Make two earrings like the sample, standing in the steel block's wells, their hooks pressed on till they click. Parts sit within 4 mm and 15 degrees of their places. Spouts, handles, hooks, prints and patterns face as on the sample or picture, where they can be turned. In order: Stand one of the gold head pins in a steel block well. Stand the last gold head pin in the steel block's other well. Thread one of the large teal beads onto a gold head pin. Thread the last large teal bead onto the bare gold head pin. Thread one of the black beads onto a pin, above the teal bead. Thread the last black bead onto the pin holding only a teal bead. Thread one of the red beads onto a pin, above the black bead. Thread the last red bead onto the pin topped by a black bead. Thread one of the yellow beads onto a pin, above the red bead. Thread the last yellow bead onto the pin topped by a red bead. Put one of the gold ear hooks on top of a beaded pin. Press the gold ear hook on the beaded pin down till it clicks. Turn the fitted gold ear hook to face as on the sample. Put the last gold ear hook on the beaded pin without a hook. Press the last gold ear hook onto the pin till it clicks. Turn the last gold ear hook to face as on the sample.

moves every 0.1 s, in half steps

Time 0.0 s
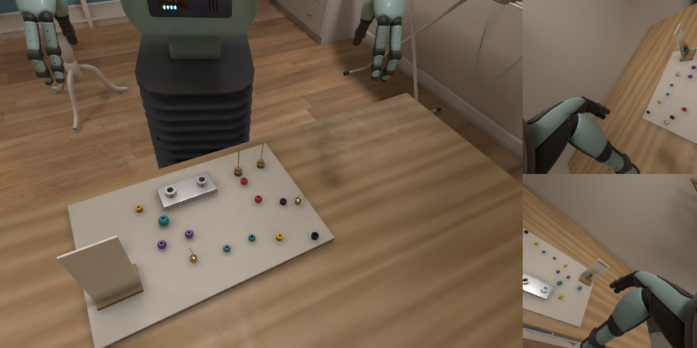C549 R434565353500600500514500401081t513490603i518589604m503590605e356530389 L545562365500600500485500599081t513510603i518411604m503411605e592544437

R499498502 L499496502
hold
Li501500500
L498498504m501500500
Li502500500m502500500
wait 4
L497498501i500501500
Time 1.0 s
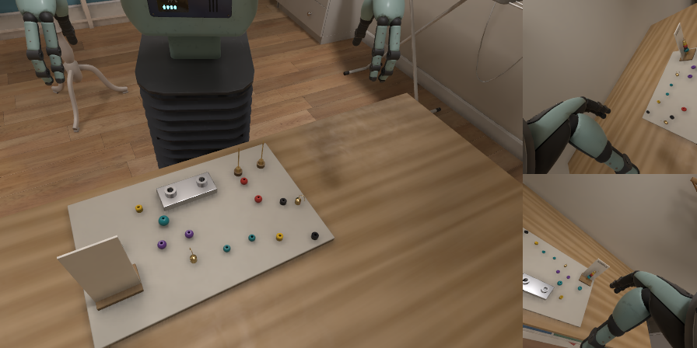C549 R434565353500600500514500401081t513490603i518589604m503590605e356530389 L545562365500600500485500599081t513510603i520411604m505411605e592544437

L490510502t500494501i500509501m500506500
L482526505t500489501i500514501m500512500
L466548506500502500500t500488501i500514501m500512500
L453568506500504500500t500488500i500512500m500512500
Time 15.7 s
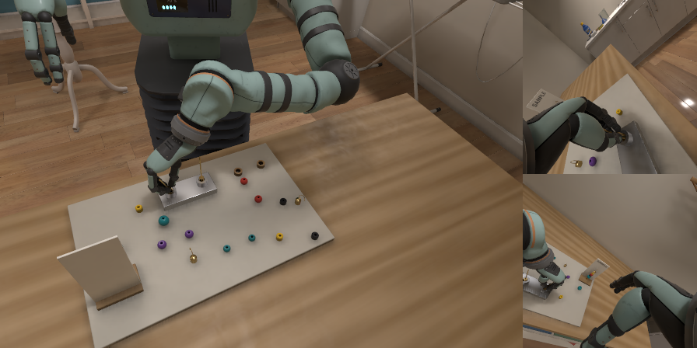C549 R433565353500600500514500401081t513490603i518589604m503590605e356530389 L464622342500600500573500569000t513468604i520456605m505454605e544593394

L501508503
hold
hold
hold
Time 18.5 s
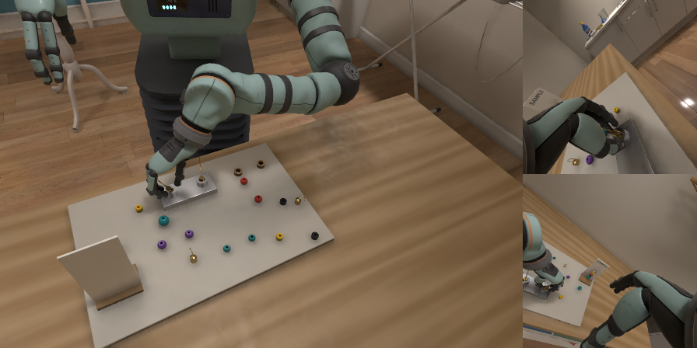C549 R433564353500600500514500401081t513490603i518589604m503590605e356530389 L465623343500600500573500569019t513476605i520445605m505445605e545594394

hold
Lt500497500i500503500m500502500
Lt500495500i500505500m500504500
Lt500495500
Lt500496500i500504500m500504500
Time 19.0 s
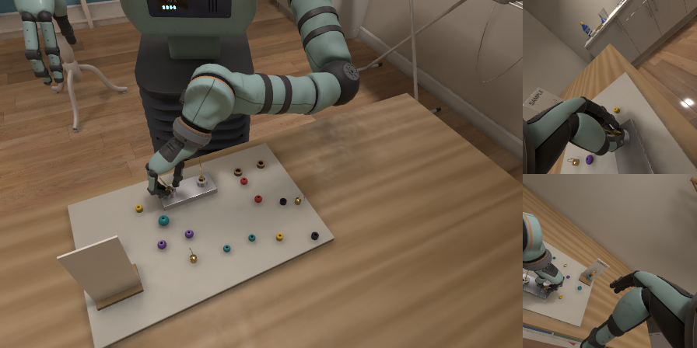C549 R433564353500600500514500401081t513490603i518589604m503590605e356530389 L465623343500600500573500569011t513472605i520449605m505448605e545594394

Lt500497499i500502500m500501500
Lt500495498i500502499m500502499
Lt500499500i500501500m501500500
Lt500497499i500502499m500502499
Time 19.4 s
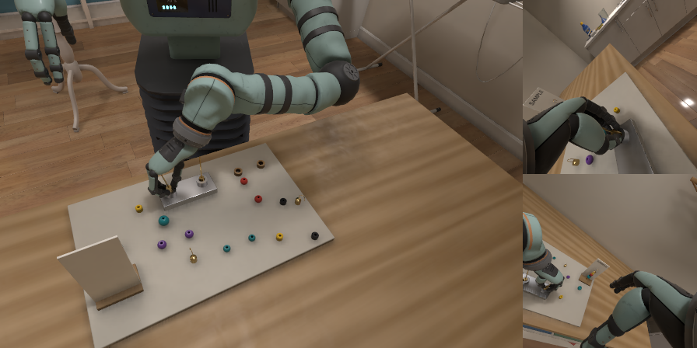C549 R433564353500600500514500401081t513490603i518589604m503590605e356530389 L465623343500600500573500569006t513469604i520451605m505450605e545594394

Lm500501500
hold
L500496504
hold
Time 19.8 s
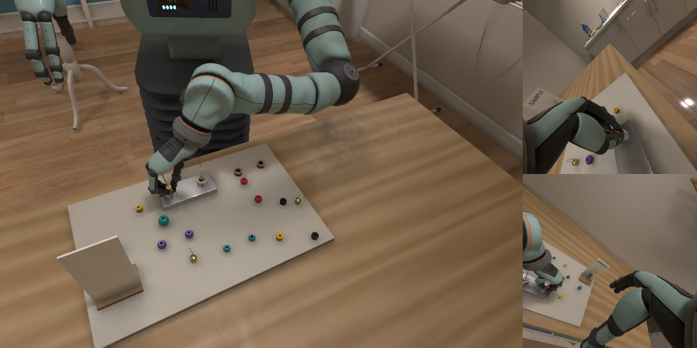C549 R433564353500600500514500401081t513490603i518589604m503590605e356530389 L465623343500600500573500569005t513468603i520452605m505450605e545594394

hold
hold
L503498504t500499500
L505498504t500501500i500501500
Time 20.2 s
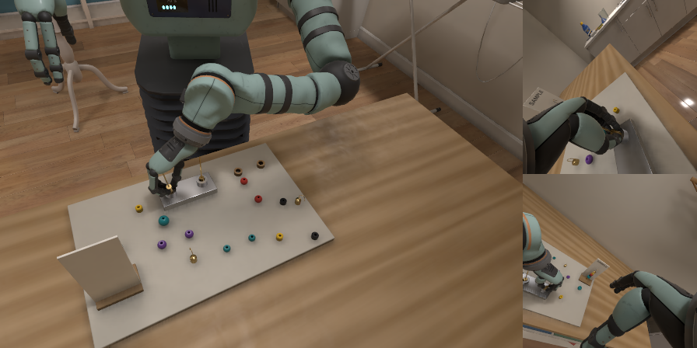C549 R433565353500600500514500401081t513490603i518589604m503590605e356530389 L465623343500600500573500569005t513468603i520452604m505450605e545594394

L504496506i500499500m500499500
L504496506t500502500i500498500m500498500
L504498506
Li500498500m500498500
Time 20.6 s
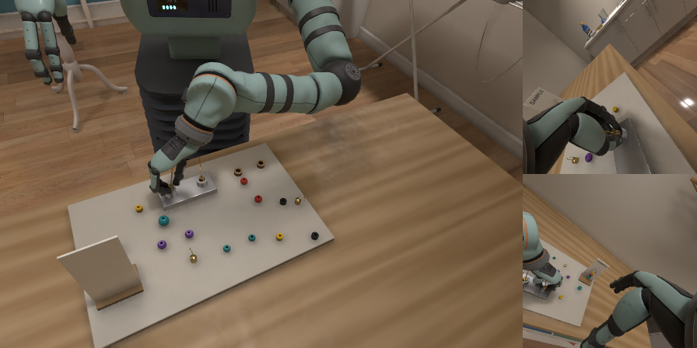C549 R433564353500600500514500401081t513490603i518589604m503590605e356530389 L466623344500600500573500569008t513470604i520451605m505448605e546594395

L503496504t500502500i500498500
L503496504t500502500i500498500
Lt500503501i500498501
L503498504i500498501
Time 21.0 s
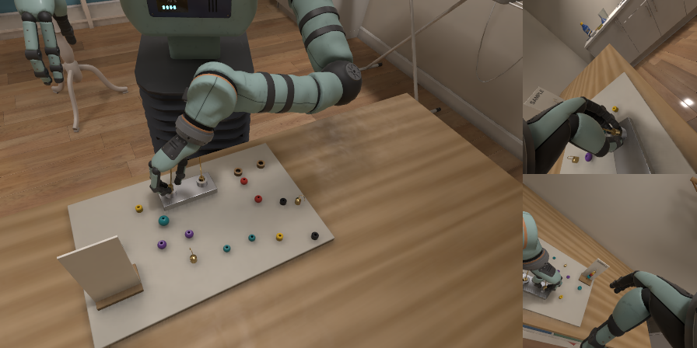C549 R433564353500600500514500401081t513490603i518589604m503590605e356530389 L466623344500600500573500569012t513473604i520448605m505447605e546594395

Lt500502501
hold
hold
L500496500t500502500i500498500m500498500
L498496499
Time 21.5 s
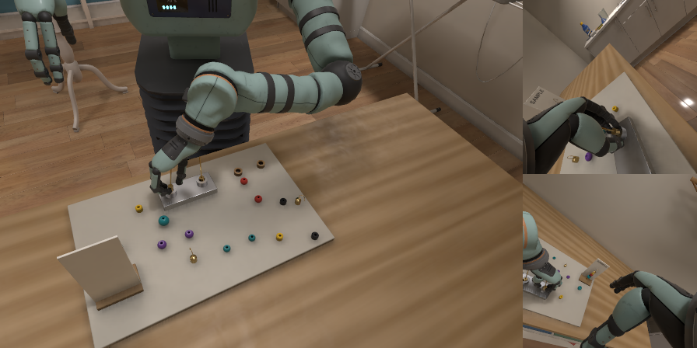C549 R433564353500600500514500401081t513490603i518589604m503590605e356530389 L466623344500600500573500569016t512475605i520447605m505446605e546594395

L498496499t500502500i500498500
L496496498
L496496498
hold
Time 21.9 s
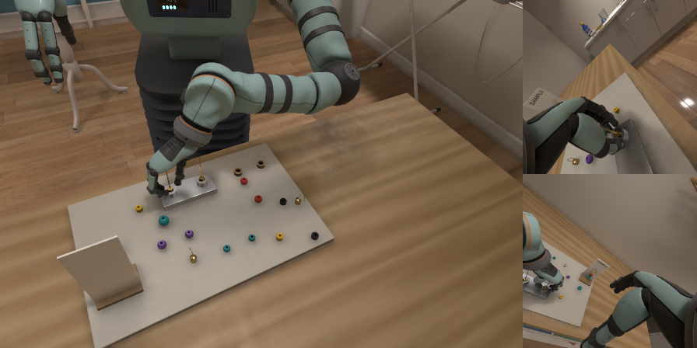C549 R433564353500600500514500401081t513490603i518589604m503590605e356530389 L465623343500600500573500569018t512476605i520445605m505445605e545594394

hold
hold
hold
L501482503t500505500i500495500m500495500
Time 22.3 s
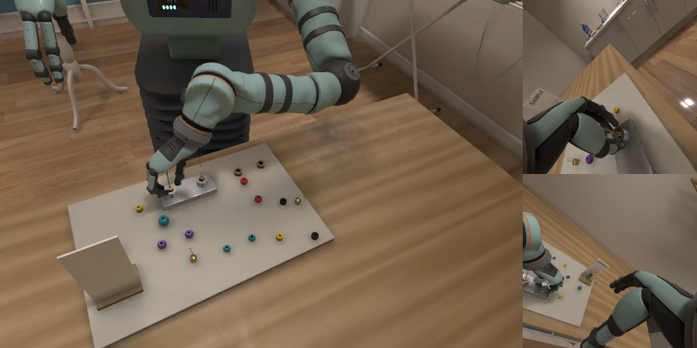C549 R433565353500600500514500401081t513490603i518589604m503590605e356530389 L465623343500600500573500569018t512476605i520445605m505445605e545594394

L500460500500496500500t500507500i500493500m500493500
L501432498500492500500i500494500
L500414496500490500500
L500410487500488500500
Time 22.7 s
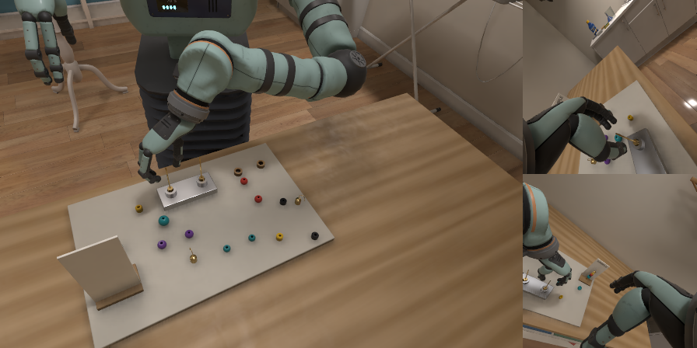C549 R433564353500600500514500401081t513490603i518589604m503590605e356530389 L465607342500600500568500573031t512483605i520439605m505438605e545586391

L500422473500488500500
L499460457500488500500
L493500446500490500500
L483534439498490499500
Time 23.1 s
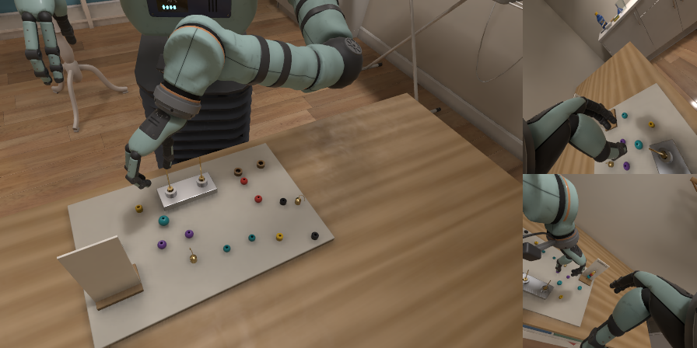C549 R433565353500600500514500401081t513490603i518589604m503590605e356530389 L463602331500600501562500579032t512483605i520439605m505438605e540578387

L471554435498490499500
L458562440497490501500
L448562446497490501500
L448554457498490499500
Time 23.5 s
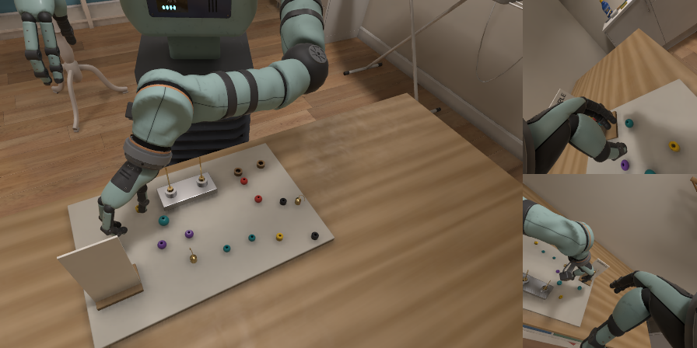C549 R433565353500600500514500401081t513490603i518589604m503590605e356530389 L454616318500600501556499583032t512483605i520438605m505438605e525581385

L453546468498492499500
L468530480
L485516490497498501500
L495506497497498501500
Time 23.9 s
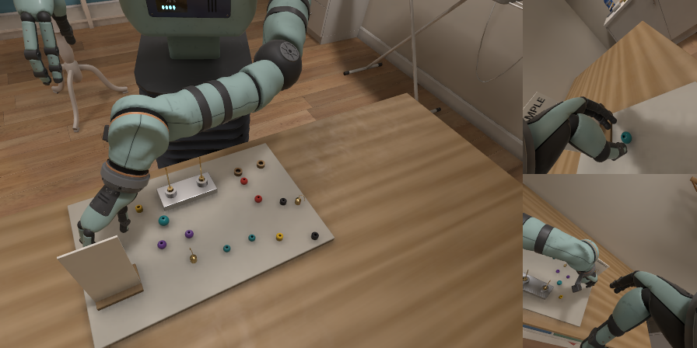C549 R433565353500600500514500401081t513490603i518589604m503590605e356530389 L447622313500600501553499585032t512483605i520438605m505438605e512581385

hold
hold
hold
hold
L501510503t501498500i500501500
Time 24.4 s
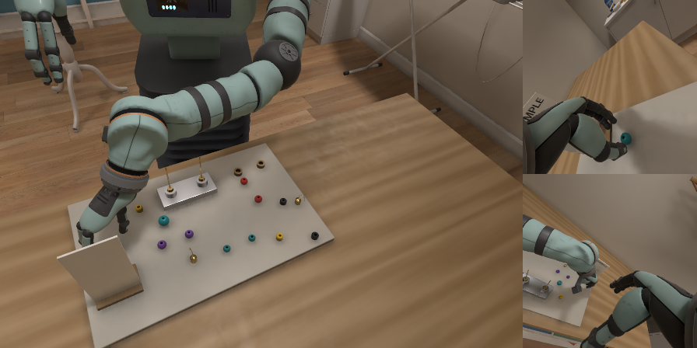C549 R433565353500600500514500401081t513490603i518589604m503590605e356530389 L447622313500600500553500585032t512483605i520439605m505438605e512581385

L503524504t501494499i500503499m500502500
L503526504t500497500i500503500
L504522502t500498500i500501500m500501500
L501516503t500497500i500502500m500501500
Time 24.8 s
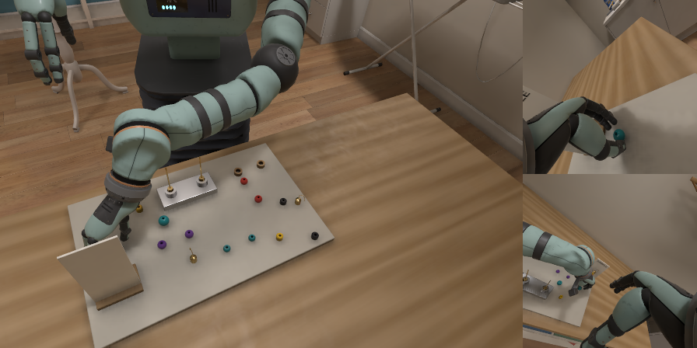C549 R433565353500600500514500401081t513490603i518589604m503590605e356530389 L447628313500600500553500585026t513479604i520441605m505440605e511583386

L501508503i500504500m500504500
L501502503t500496500i500505500
Lt500496500i500505500m500504500
Li500505500m500504500
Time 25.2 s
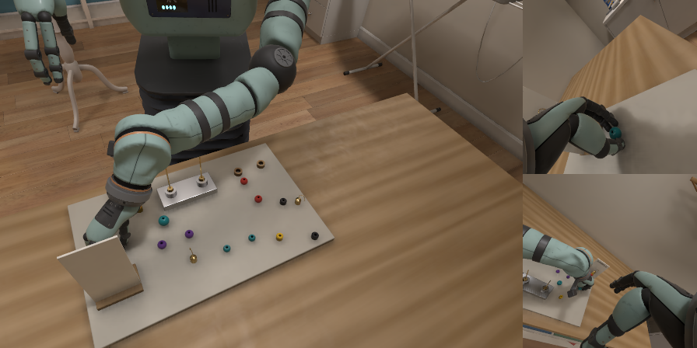C549 R433564353500600500514500401081t513490603i518589604m503590605e356530389 L447630313500600500553500585019t513476604i520445605m505443605e510584386

Lt500497500i500505500m500504500
Lt500496500i500505500m500504500
Lt500501500i499500500m500504500
Lt500498499i499502499m500501500
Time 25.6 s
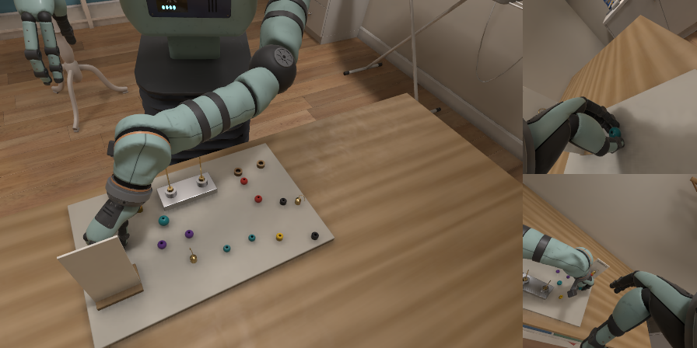C549 R433565353500600500514500401081t513490603i518589604m503590605e356530389 L447630313500600500553500585014t513475605i520449606m505447605e510584386

Lt500495498i499503499m500501499
Li500503499m500500499
Lt500495499
L504496506
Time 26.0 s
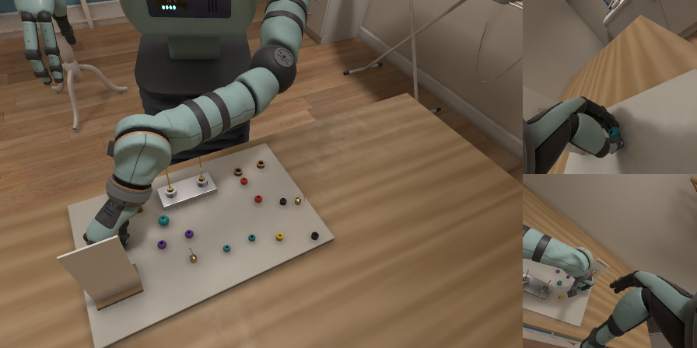C549 R433565353500600500514500401081t513490603i518589604m503590605e356530389 L447630313500600500553500585014t512474604i520449605m505446605e510584386

Lm500502500
hold
hold
L502480505
